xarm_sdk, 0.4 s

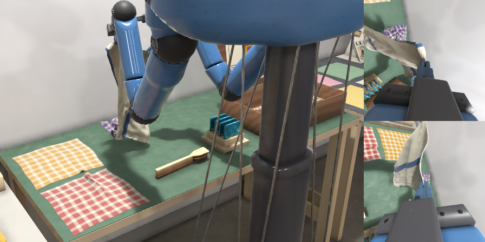R 626 -52 1191, 52 50 -69, 83 -10 55, 2. L 626 88 1260, 75 -27 -61, 57 -19 80, 2. Base. Camera -818 840 1678, 74 -53 -42, -59 -81 -1
right.set_servo_cartesian([626.0, -52.1, 1191.1, 141.7, -28.1, 103.6])
right.set_gripper_position(17)
left.set_servo_cartesian([625.6, 87.5, 1259.7, 127.3, 0.5, 70.7])
left.set_gripper_position(17)
base.move(0.0, 0.0, 0.0)

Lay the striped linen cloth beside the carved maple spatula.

right.set_servo_cartesian([633.5, -68.0, 1208.5, 136.8, -20.0, 100.1])
right.set_gripper_position(26)
left.set_servo_cartesian([631.2, 80.4, 1254.7, 129.2, 0.4, 79.8])
left.set_gripper_position(26)
base.move(-0.2, 0.1, 0.0)
